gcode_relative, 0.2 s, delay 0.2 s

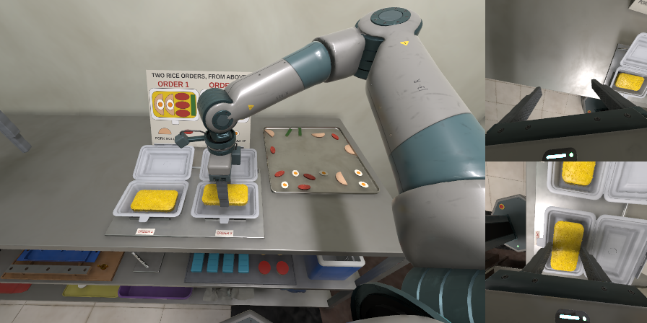R 473 -90 899, 0 0 -100, 94 -34 0, 72. L 646 428 1052, 0 0 -100, 0 -100 0, 128. Base. Head -19 44. Camera 134 -25 1347, 68 -24 -69, -32 -95 0

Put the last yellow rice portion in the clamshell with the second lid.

T1 G91 G1 X-0.2 Y0.2 Z-5.5 A0.0 B0.0 C0.0 S68.3
